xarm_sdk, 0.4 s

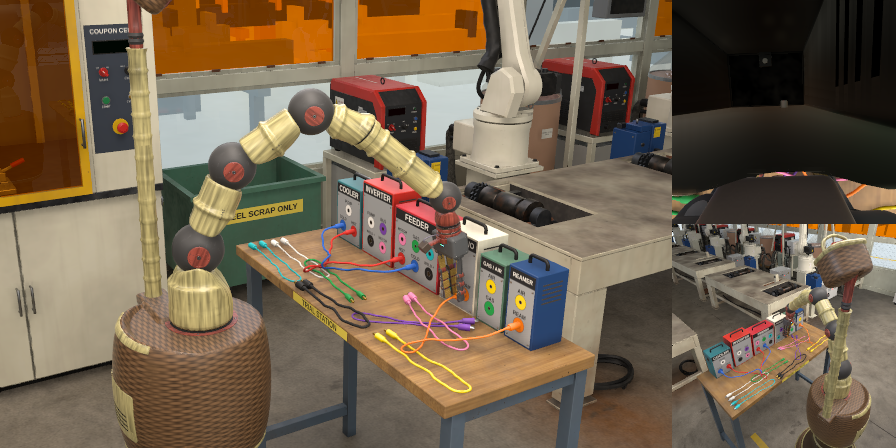R 673 -217 67, 19 0 -98, 0 -100 0, 30. Base. Camera -620 -1742 958, 49 81 -34, 86 -51 1
arm.set_servo_cartesian([673.4, -217.4, 67.2, 179.8, -10.7, 0.0])
arm.set_gripper_position(191)
base.move(0.0, 0.0, 0.0)

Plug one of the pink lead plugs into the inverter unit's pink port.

arm.set_servo_cartesian([667.0, -216.0, 86.1, 179.9, -10.6, 1.0])
arm.set_gripper_position(188)
base.move(-0.3, 0.0, 0.0)
